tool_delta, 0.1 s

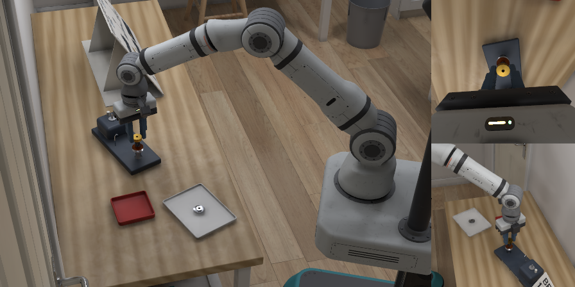R -207 1259 1579, 0 100 0, -86 -1 -50, 27. Camera 1356, 1 63 78, 100 -1 0

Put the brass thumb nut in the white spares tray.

R500500498500499452490
